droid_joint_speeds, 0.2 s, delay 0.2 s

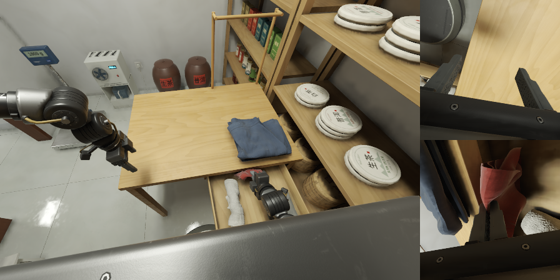R joints -16 32 -44 119 43 -42 103, 387 -259 803, 79 -1 -61, -61 0 -79, 3. L joints 102 40 -124 118 -54 -2 -96, 458 249 960, 3 -14 -99, 99 17 0, 81. Torso joints 817. Base. Head -9 54. Camera 122 -11 1503, 58 -9 -81, -15 -99 0

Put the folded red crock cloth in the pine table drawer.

[-0.08, 0.02, -0.01, -0.01, -0.04, -0.03, 0.07, 0.97, 0.00, 0.00, 0.00, 0.00, 0.00, 0.00, 0.00, 0.27, 0.000, 0.000, 0.000, 0.00, 0.00, 0.00]
